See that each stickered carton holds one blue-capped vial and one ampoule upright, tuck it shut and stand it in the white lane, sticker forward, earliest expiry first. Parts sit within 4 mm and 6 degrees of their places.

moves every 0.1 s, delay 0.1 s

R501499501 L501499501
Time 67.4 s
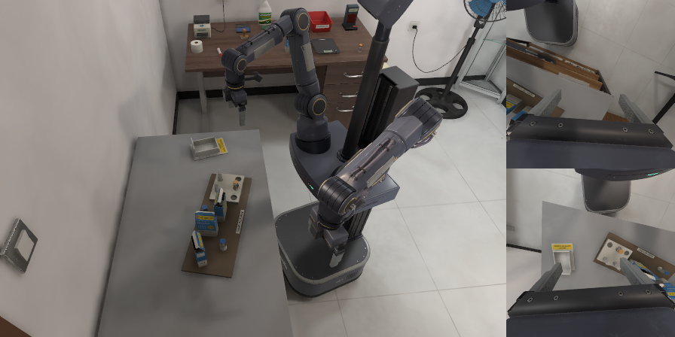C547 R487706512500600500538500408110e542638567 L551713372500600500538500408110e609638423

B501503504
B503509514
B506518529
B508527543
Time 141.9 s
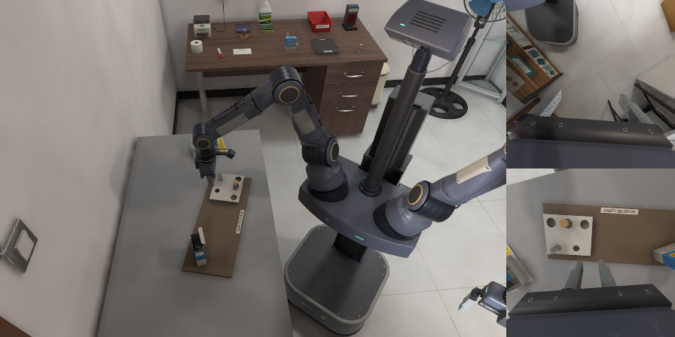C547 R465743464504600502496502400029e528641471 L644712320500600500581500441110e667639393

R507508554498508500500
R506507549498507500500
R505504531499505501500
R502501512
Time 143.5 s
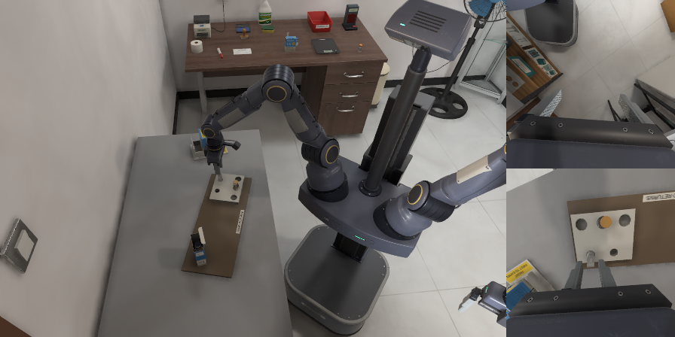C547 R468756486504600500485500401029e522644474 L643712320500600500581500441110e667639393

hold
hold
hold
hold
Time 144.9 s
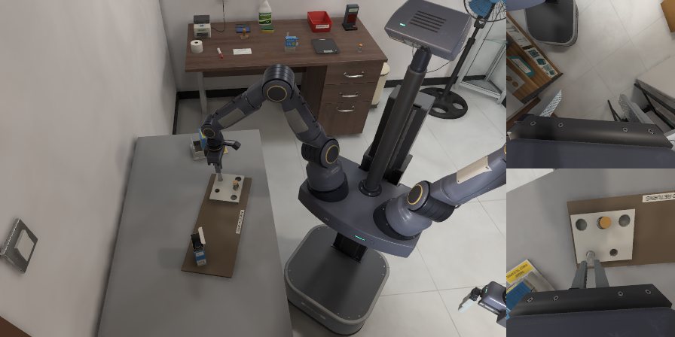C547 R468756486504600500485500401014e523644474 L643712320500600500581500441110e667639393

R497470470498496500500
R495471456498494500500
R494471450498493500500
R494471449498492500500
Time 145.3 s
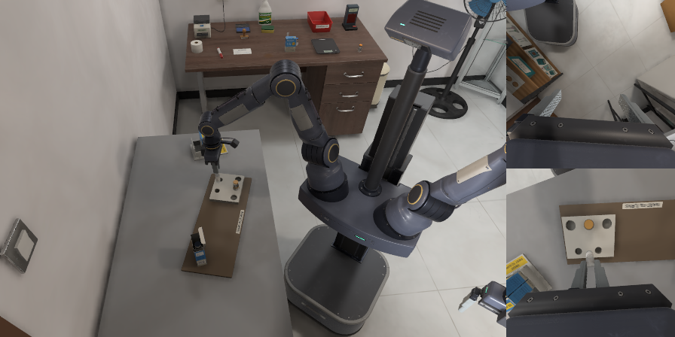C547 R466743472503600498492498400014e529641474 L644712320500600500581500441110e667639393

R494472449498492500500e503499486
R495473450498493499500
R495472450498493499500
R494471449497493499500
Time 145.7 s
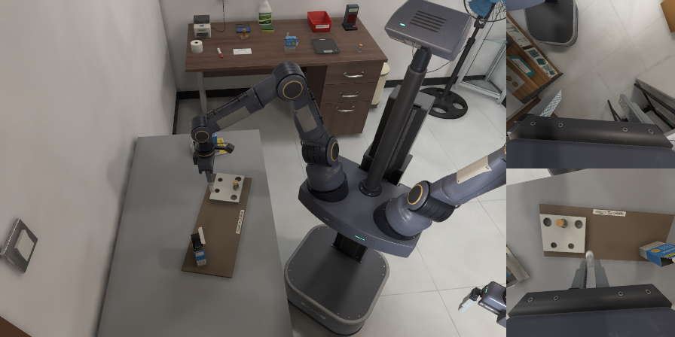C547 R463732450505600496503496400014e529641468 L643713320500600500581500441110e667638393

R494471448497492500500
R494473450498493500500
R494473449498493500500
R494476449497493499500
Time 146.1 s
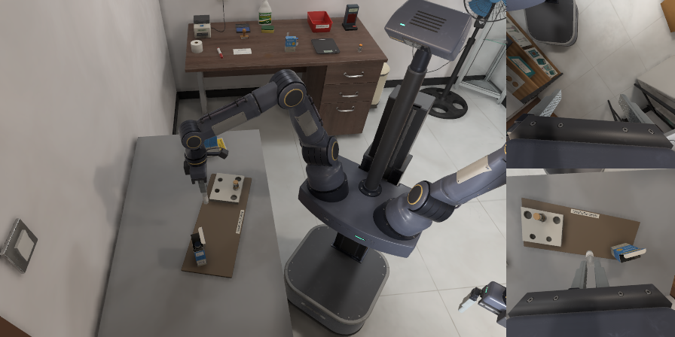C547 R460720428506600494513493401014e527643459 L644712320500600500581500441110e668638393

R494487449497492499500
R494501449498492500500
R494515450498493500500
R494522454497494499500
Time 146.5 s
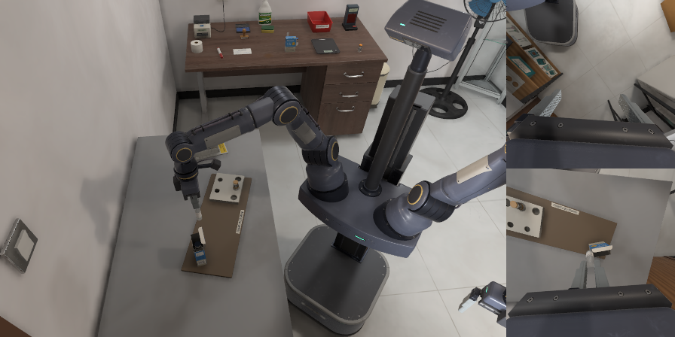C547 R457716406507599491524490404014e520652446 L644713320500600500581500441110e668638393

R496517472498496499500
R499506491
hold
hold
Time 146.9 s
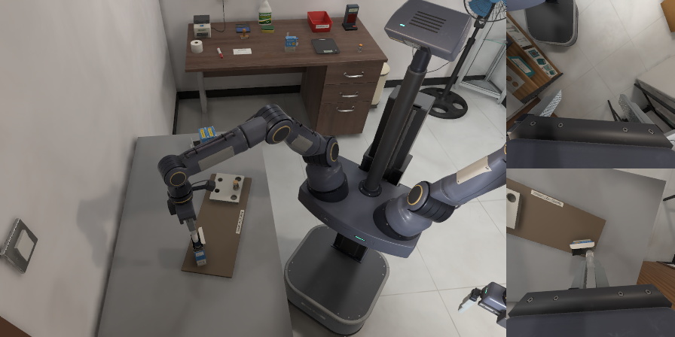C547 R455722395509599490529488405014e517656441 L643712320500600500581500441110e668638393

hold
hold
R500507501498500500500
R499515501496501499500
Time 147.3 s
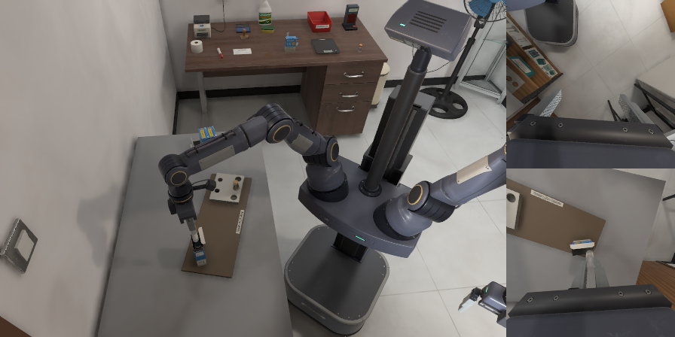C547 R455723395509599489529487405014e517656441 L644713320500600500581500441110e668638393

R500521501
R501524500498500500500
R502525500e500503494
R502525500499500500500
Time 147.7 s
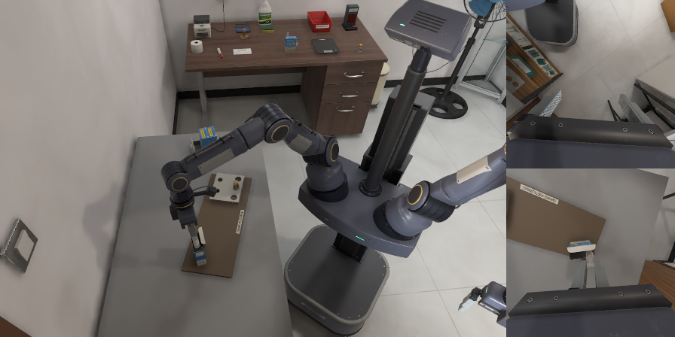C547 R455733395510598485528483406014e516657441 L644712320500600500581500441110e668638393

R502526500498500500500
R502525501
R501521501
R501516500499500501500
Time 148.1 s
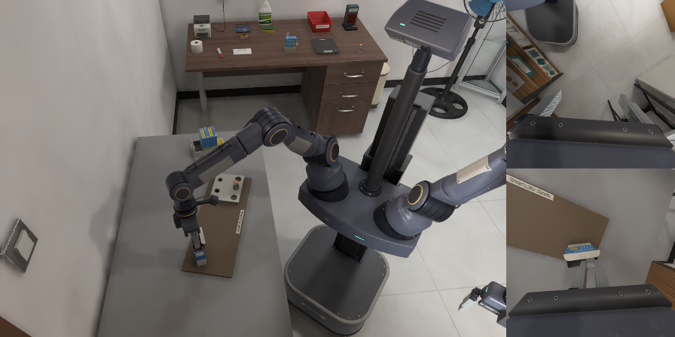C547 R456742395510598484528482406014e515658440 L644712320500600500581500441110e668638393

R501515500
R501513501
R501512501
R501511500500501500510
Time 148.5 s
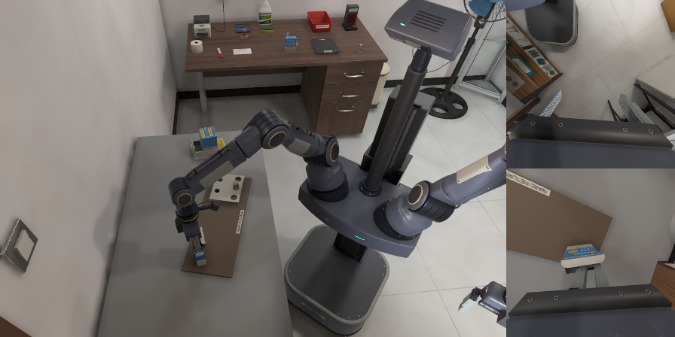C547 R456749395509598483529481406014e514660439 L644712320500600500581500441110e668638393

R501507500500500500503
R501502501
R501499502500500501500
hold
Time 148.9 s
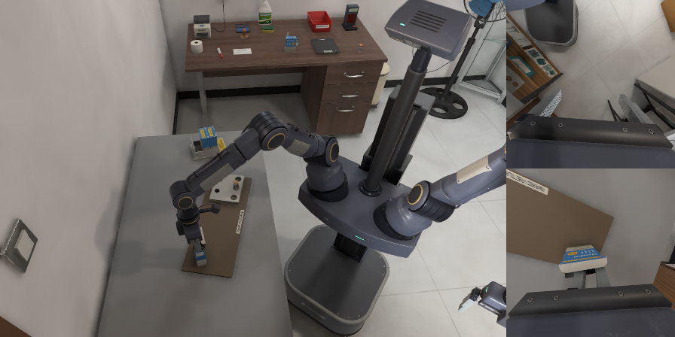C547 R456752395509598483528481406017e513661438 L644712320500600500581500441110e668638393

hold
R500499500
hold
hold
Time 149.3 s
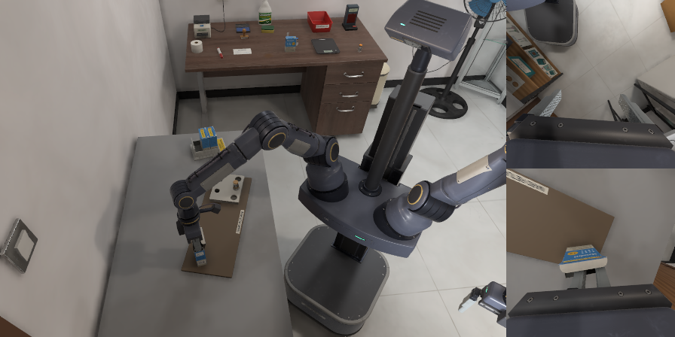C547 R456751395508598483528482406017e514661438 L644712320500600500581500441110e668638393

hold
R499487503
R498475506501500500500
R498470506506500501500
R494473504511500502529
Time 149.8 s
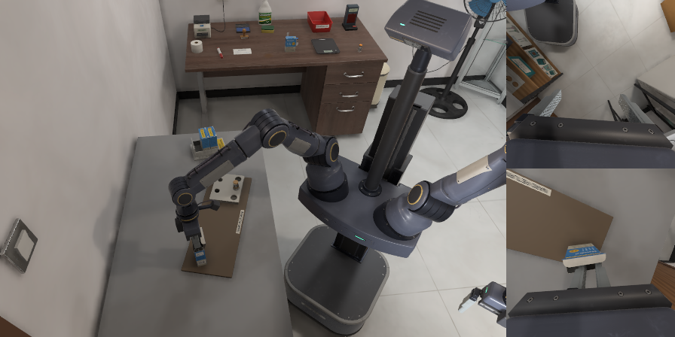C547 R456746396508598484528482406017e515659440 L644712320500600500581500441110e668638393

R478480499511500505500
R465488495509500508500
R473495497506500506500
R489498499
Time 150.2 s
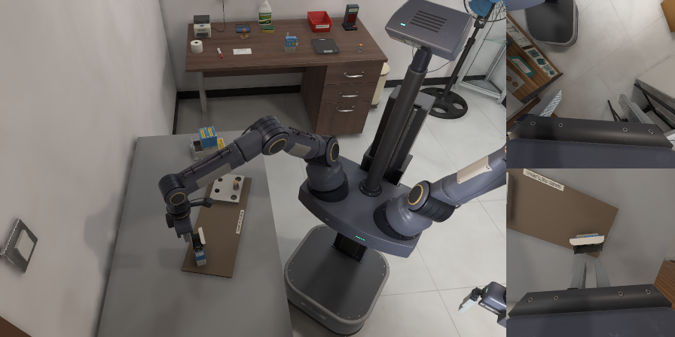C547 R446738395501600499529499404029e512666433 L643713320500600500581500441110e668638393

hold
hold
hold
hold
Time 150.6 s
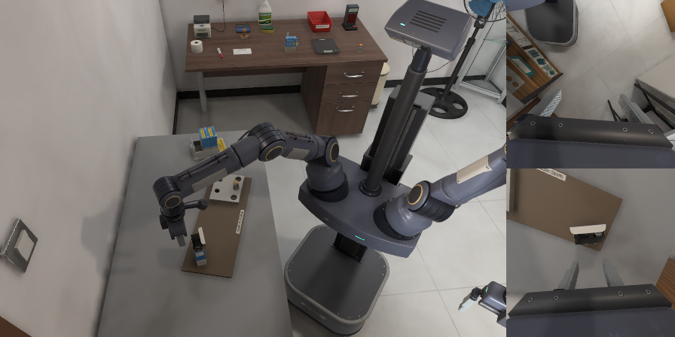C547 R444737395500600500529500404046e512667433 L644712320500600500581500441110e668638393

R517500506
R535501511
R545500514499500500500
R541501514
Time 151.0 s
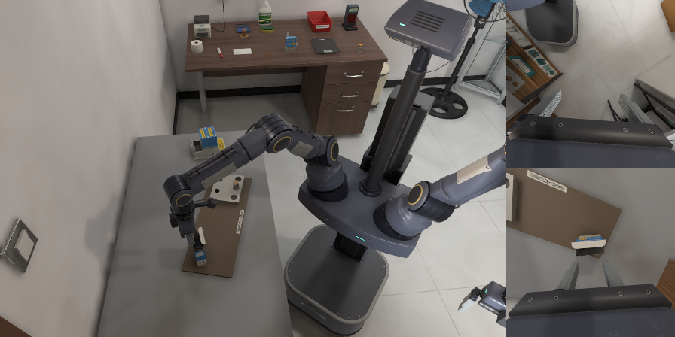C547 R454738397500600500529500404046e517660435 L644712320500600500581500441110e668638393

R525503509
R510505503
R501506501
R500506501
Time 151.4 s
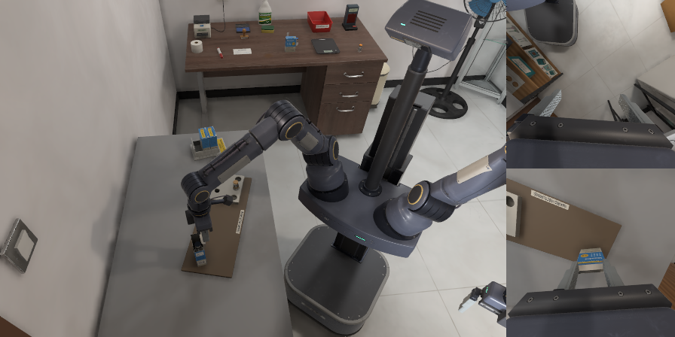C547 R462740400500600500529500404046e525652439 L644713320500600500581500441110e668638393

R500505501
R500504500
R498501500
R497500500
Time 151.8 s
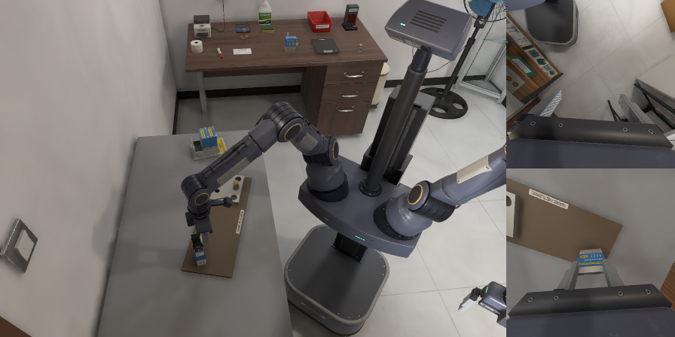C547 R462741400500600500529500404046e524653438 L644712320500600500581500441110e668638393

R494500499
R492500498
R491501498
R491502498
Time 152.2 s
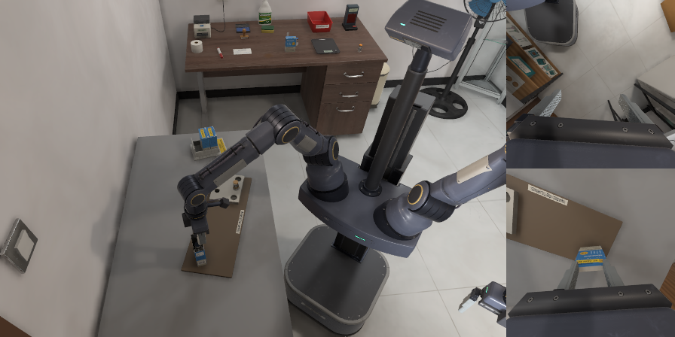C547 R459742399500600500529500404046e522655437 L644713320500600500581500441110e668638393

R491503498
R491503498
R492504498
R493506499
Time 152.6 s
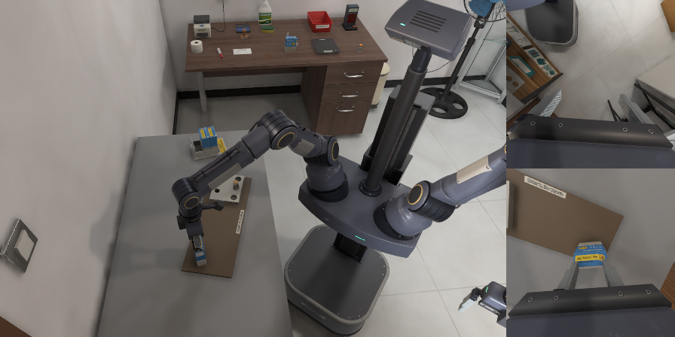C547 R455743398500600500529500404046e519658435 L644712320500600500581500441110e668638393

R494507499
R495508499
R496508500e497508493
R497509500
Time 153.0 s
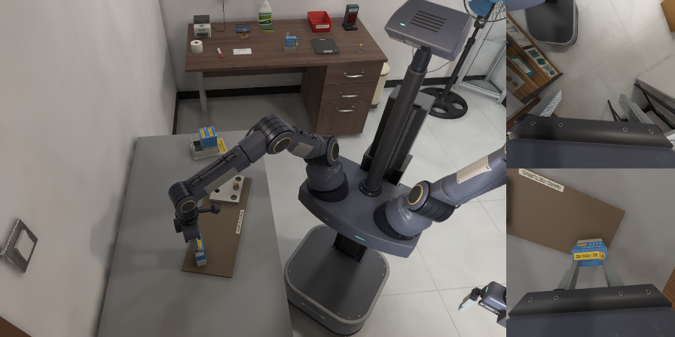C547 R453747397500600500529500404046e517661433 L644713320500600500581500441110e668638393

R499509500
R500507501
hold
hold
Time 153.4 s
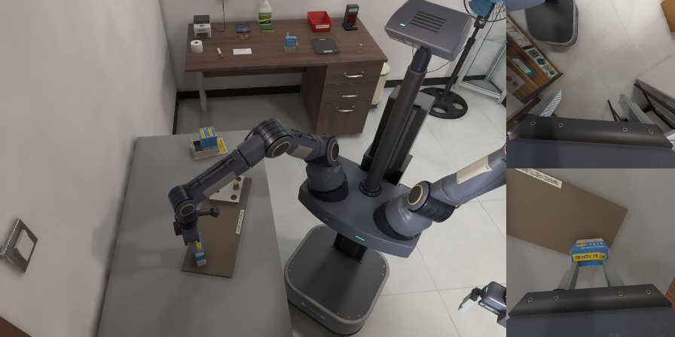C547 R452750397500600500529500404046e517663432 L644712320500600500581500441110e668638393

hold
R501496501
R503491502500500500540
R506490503
R509492504
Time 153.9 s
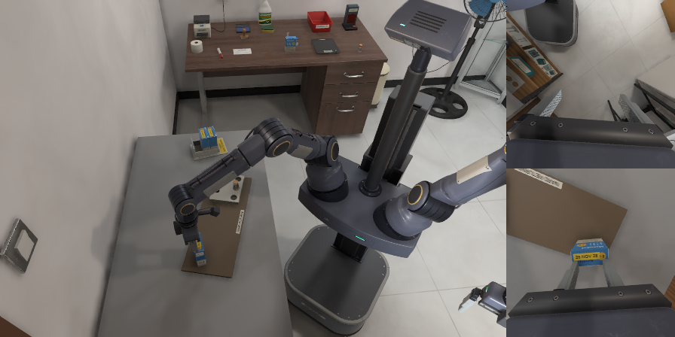C547 R453748397500600500529500404046e518661433 L644713320500600500581500441110e668638393

R508496503
hold
hold
hold
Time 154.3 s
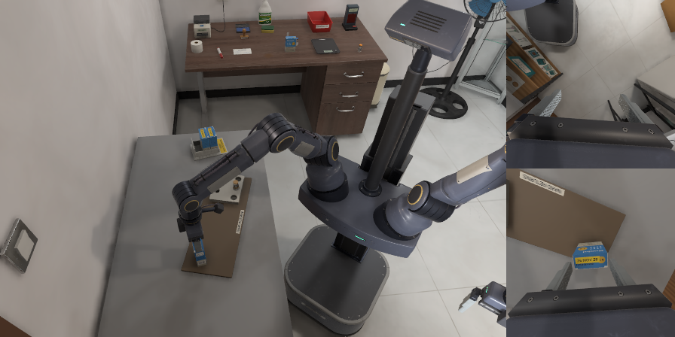C547 R455746398500600500529500404085e519659434 L644712320500600500581500441110e668638393

hold
hold
R500509501
R501520501
R501526501
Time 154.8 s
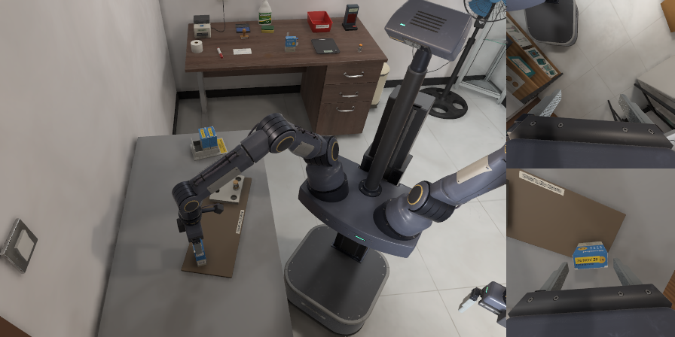C547 R455749398500600500529500404086e518661433 L644712320500600500581500441110e668638393

R501525500
R500516501
hold
hold
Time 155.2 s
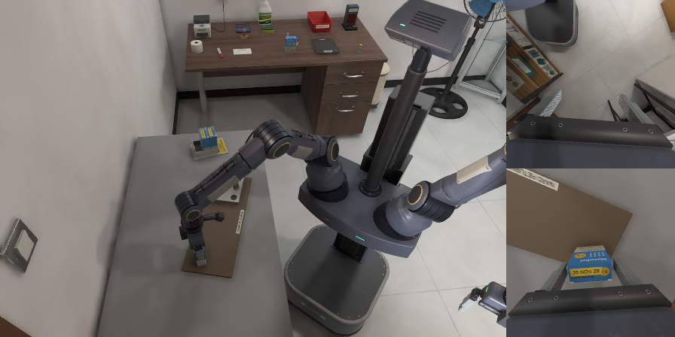C547 R455758398500600500529500404086e517663432 L644713320500600500581500441110e668638393

R501499501500500500481
hold
hold
hold
hold
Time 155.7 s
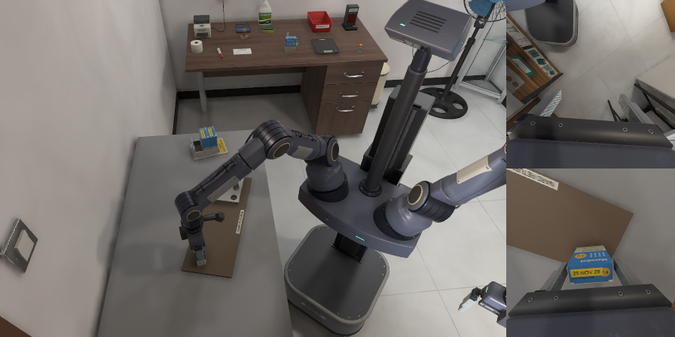C547 R455758398500600500529500404072e517663432 L644712320500600500581500441110e668638393

hold
hold
hold
R499490513500508500500
R497481527500518500500
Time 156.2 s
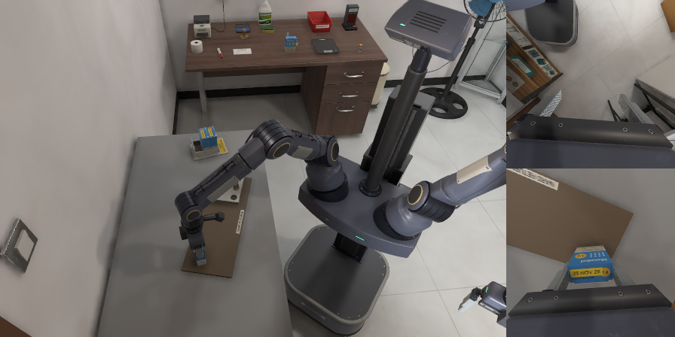C547 R455757400500600500525500403070e517662432 L644713320500600500581500441110e668638393

R495476542500527500500
R494479549500533500500
R493481554500537500500
R493483555500537500500
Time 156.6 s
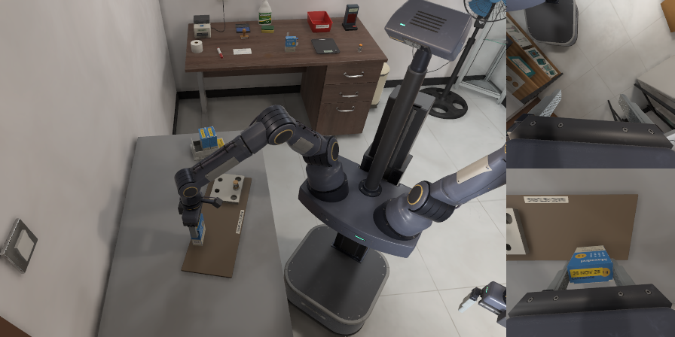C547 R453748419500600500479500402070e520654441 L644712320500600500581500441110e668638393

R493486556500536500500
R494489556500536500500e502493513
R493490558500537500500
R493491556500536500500
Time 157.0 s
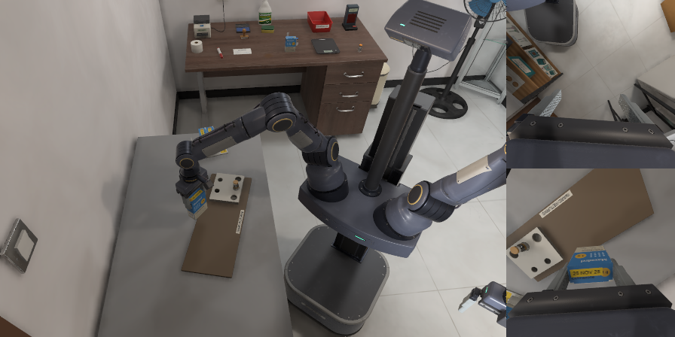C547 R450743442500600499432499427070e521650448 L644713320500600500581500441110e668639393

R493491558500537500500
R494492558500537500500
R494492556501535500500
R493492557501536500500
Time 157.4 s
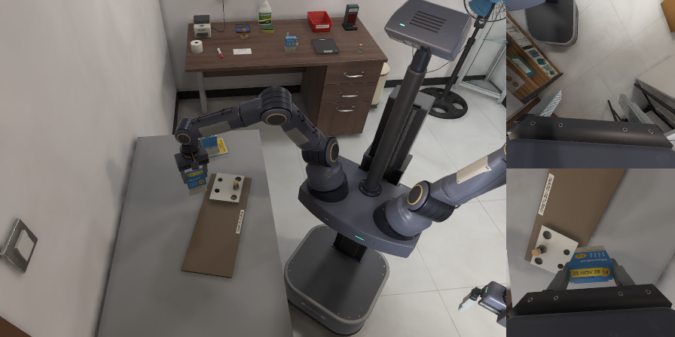C547 R447739467500600500404500472070e518650454 L644712320500600500581500441110e668639393

R493491557500537500500
R493491558500537500500
R493491557500536500500
R493492557500536500500
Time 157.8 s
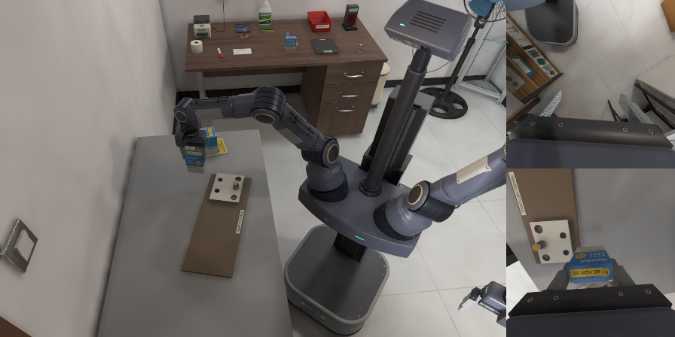C547 R444736491500600500403500526070e512654459 L643712320500600500581500441110e668639393

R493492557500536500500
R493492556500536500500
R494492557501536501500
R494492556501535501500e476523524
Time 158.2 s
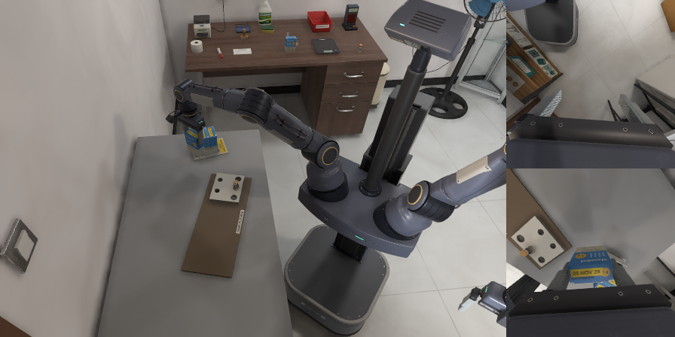C547 R441733515500600500431500572070e502661468 L643712320500600500581500441110e667639393

R494491556500536500500
R494492551500533500500
R497495534500522501500
R500498512500508501500
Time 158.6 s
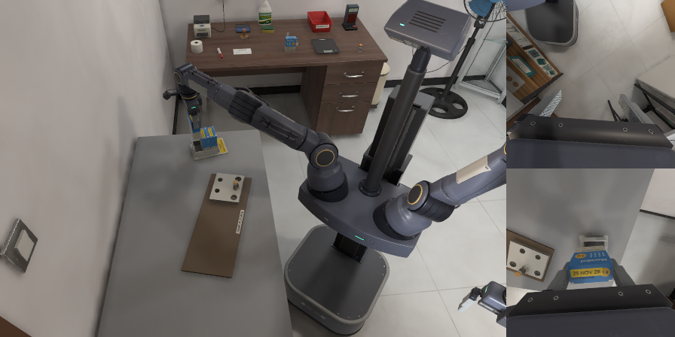C547 R439730534500600500467500594070e495669478 L643712320500600500581500441110e667639393

hold
hold
R501499501
hold
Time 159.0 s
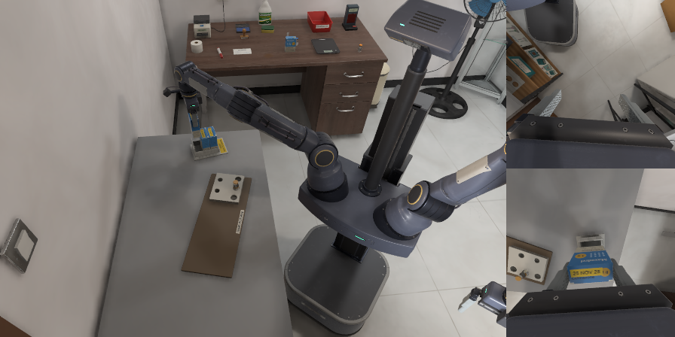C547 R439730535500600500469500595070e495670480 L643712320500600500581500441110e667639393

R500503500
R498511499
R498519499
R500523501
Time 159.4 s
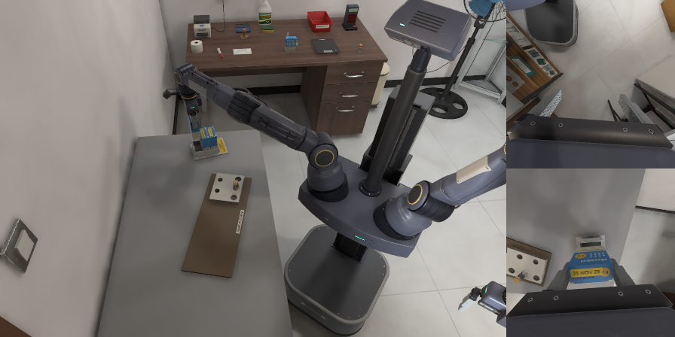C547 R438733535500600500469500595070e494671480 L643712320500600500581500441110e667639393

R503524501
R503523501
R502523501
R502525501
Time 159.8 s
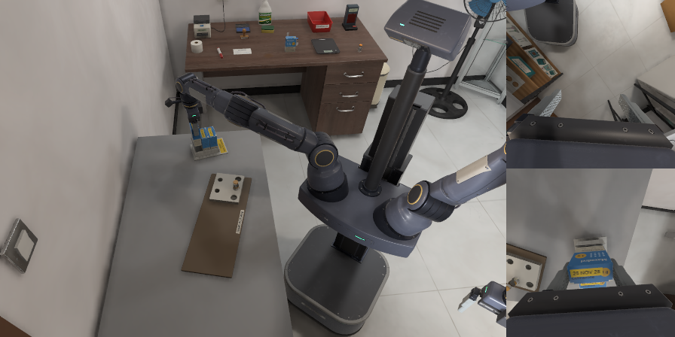C547 R438745535500600500469500595070e492675479 L643712320500600500581500441110e667639393

R502526500
R502525500e492513497
R501521501e493513497
R501516501e495509499
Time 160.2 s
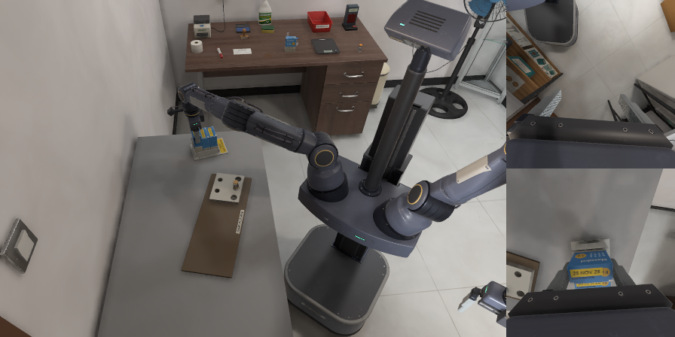C547 R439756535500600500469500595070e489680478 L643712320500600500581500441110e667638393

R501509500e498504500
R501502500500500500500e499501500
Re500501500
hold
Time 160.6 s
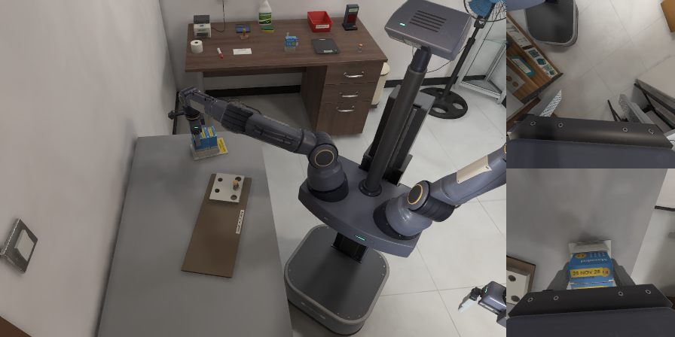C547 R439758535500600500469500595070e488681478 L643712320500600500581500441110e667638393

hold
R501500500500500500515
hold
hold
hold
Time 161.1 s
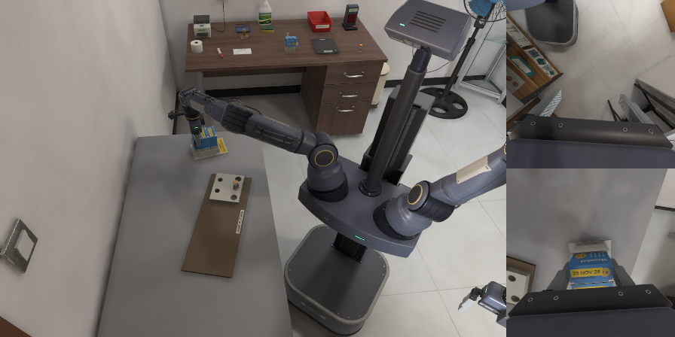C547 R439758535500600500469500595070e489681477 L643712320500600500581500441110e667639393

hold
hold
R501488501
R501468501
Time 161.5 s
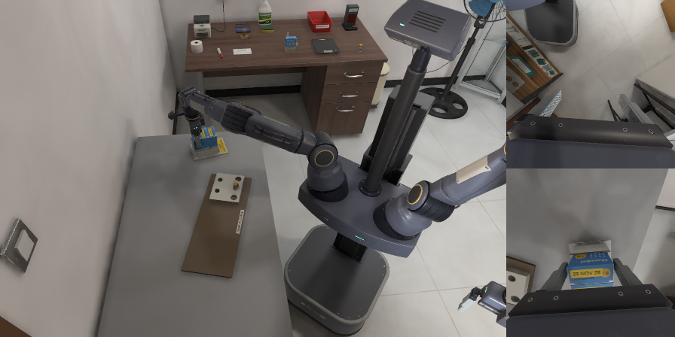C547 R439758535500600500469500595085e488681477 L643712320500600500581500441110e667639393

R504454499
R509453496
R518458492
R529462488
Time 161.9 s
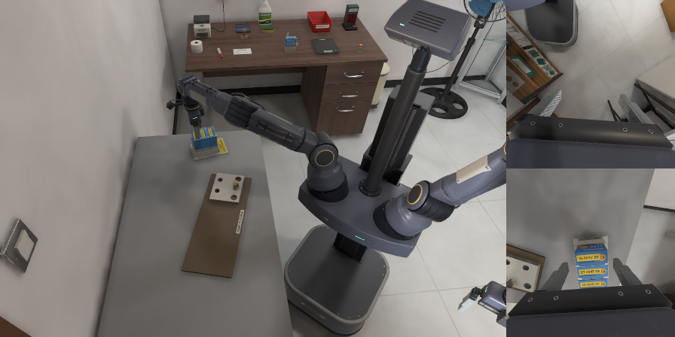C547 R441740534500600500469500595085e495670476 L643712320500600500581500441110e667639393

R536466485
R537467484e531466481
R530474487
R516487494
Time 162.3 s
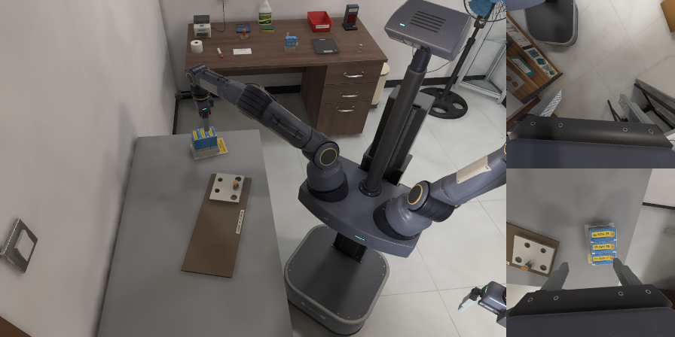C547 R453728528499600500469500595085e505658470 L643712320500600500581500441110e667639393

hold
hold
hold
hold
